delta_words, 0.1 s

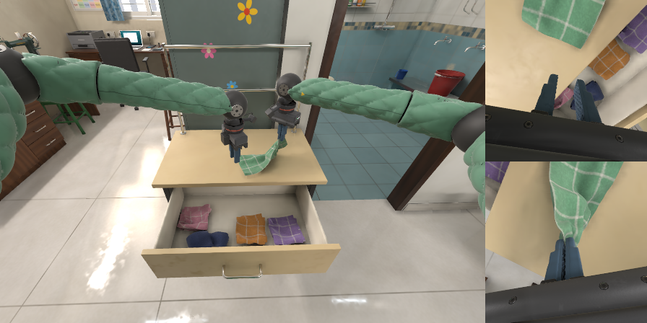R 161 445 696, -1 100 -1, -77 0 63, 2. L -30 460 583, -1 100 2, 47 2 -88, 25. Base. Head 0 39. Camera 1360, 0 64 77, 100 0 0

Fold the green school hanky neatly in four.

R right 7 down 5 away 1 cw 8 close 2 L right 17 down 9 away 3 tipnear 1 ccw 1 open 3 B500500500
